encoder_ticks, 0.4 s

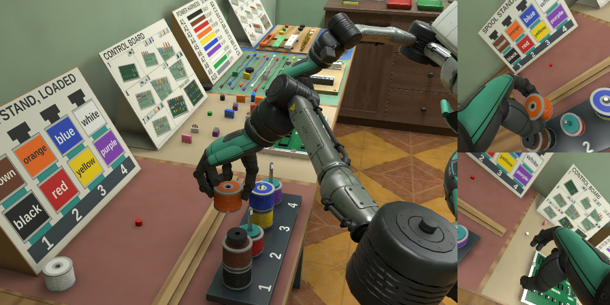R joints 112 69 -79 128 -108 84 -121, 493 -204 973, -1 0 -100, 100 0 -1, 61, tips 15 9 124, 23 85 125, 6 84 125, -10 40 66, -21 39 60. L joints 118 59 -89 121 69 -82 65, 528 171 966, 1 1 -100, -100 -3 -1, 45, tips 15 -17 125, 24 -76 125, 6 -76 125, -10 -43 56, -22 -42 51. Torso joints 157. Base. Camera 297 873 1436, 27 -84 -47, -95 -31 0
3323,2830,1149,3502,823,3003,673,61,15,9,124,23,85,125,6,84,125,-10,40,66,-21,39,60,3394,2720,1038,3427,2836,1116,2785,45,15,-17,125,24,-76,125,6,-76,125,-10,-43,56,-22,-42,51,157,0,0,2048

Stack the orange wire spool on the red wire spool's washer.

3322,2830,1147,3501,821,3002,674,61,15,9,124,23,85,125,6,84,125,-10,40,66,-21,39,59,3412,2701,1042,3493,2852,1075,2861,30,16,-30,123,23,-69,124,6,-69,124,-10,-43,56,-22,-42,51,158,0,0,2048
